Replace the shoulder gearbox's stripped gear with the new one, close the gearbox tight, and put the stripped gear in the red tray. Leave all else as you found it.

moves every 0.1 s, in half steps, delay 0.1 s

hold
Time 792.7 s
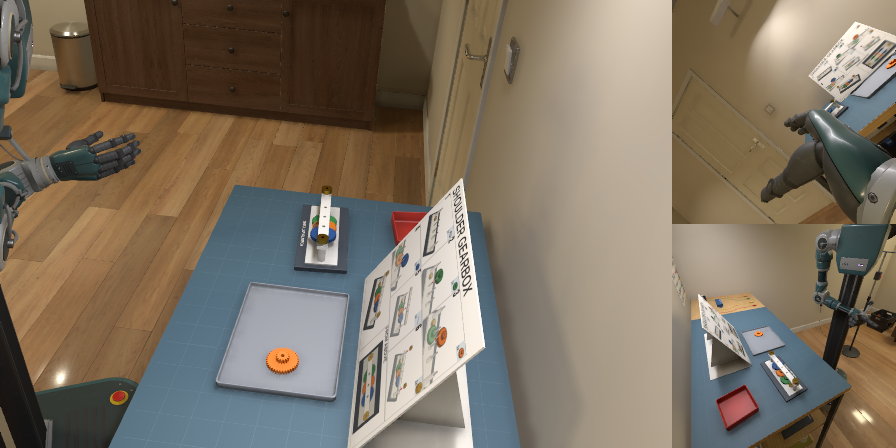C534 R389657544555488583579477444096t515488623i521606624m504606625r487607622l472604602e364654444

R499500502e508502501
Re520504504
hold
hold
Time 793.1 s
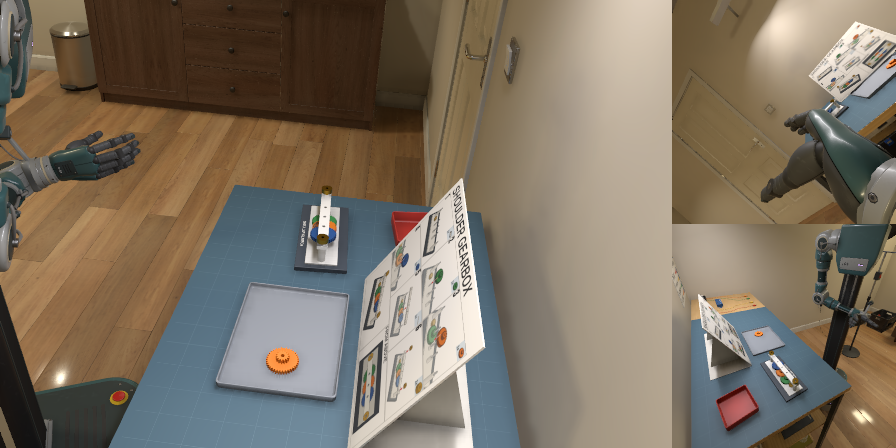C534 R389657544555488583579477444096t515488623i521606624m504606625r487607622l472604602e366654445

hold
hold
B504505500
B512514500
B522526500
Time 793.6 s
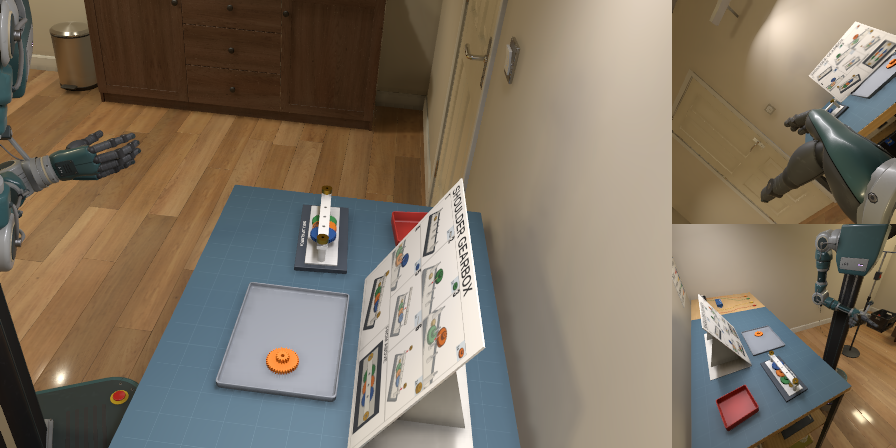C534 R389657545555488583579477444096t515488623i521606624m504606625r487607622l472604602e367654445

B530536500
R505502509 B536544500
B540550500
B543552500
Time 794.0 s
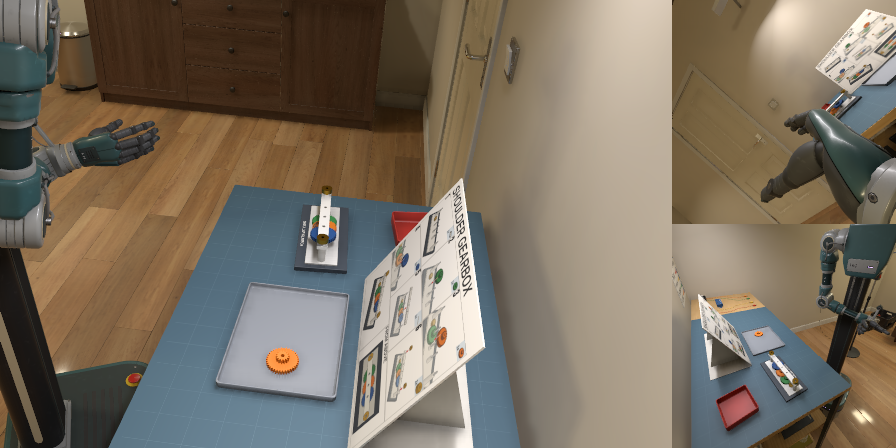C534 R396657564555488583579477444096t515488623i521606624m504606625r487607622l472604602e373654461

B544553500
B542550500
B538546500
B532539500
